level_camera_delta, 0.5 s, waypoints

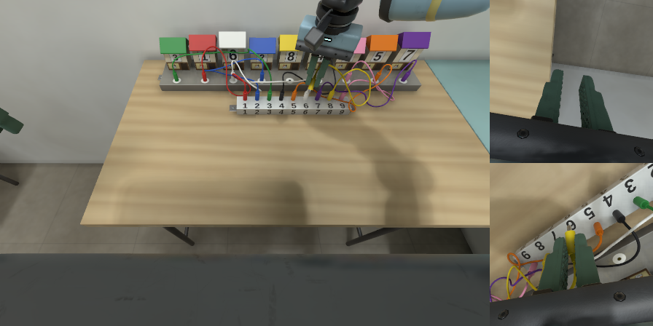R 164 327 416, 0 100 0, -93 1 38, 10. L -393 259 220, 0 100 8, -100 0 8, 20. Base. Head 0 60. Camera 444, 0 87 50, 100 0 0

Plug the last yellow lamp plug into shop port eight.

R482492574557469486490 L500500500 B500500500 E499500
